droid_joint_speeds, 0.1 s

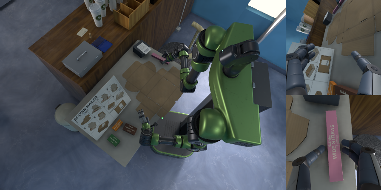R joints 79 -10 105 46 -108 26, 284 -527 803, 52 -28 -80, -35 -93 10, 42, tips 0 -30 146, 12 29 147, -12 29 147. L joints 7 -23 123 37 -107 -54, 350 63 902, 32 -89 -34, -49 15 -86, 95, tips 0 57 146, 12 -55 147, -12 -55 147. Torso joints 633. Base. Camera 338 435 2170, 4 -39 -92, -98 -19 4

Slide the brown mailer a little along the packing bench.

[0.01, -0.03, 0.38, 0.08, -0.24, 0.26, 0.56, 0.000, -0.050, 0.000, 0.000, 0.050, 0.000, 0.000, 0.050, 0.000, 0.00, 0.00, 0.00, 0.00, 0.00, 0.00, 0.24, 0.000, 0.000, 0.000, 0.000, 0.000, 0.000, 0.000, 0.000, 0.000, 0.000, 0.000, 0.000, 0.00]
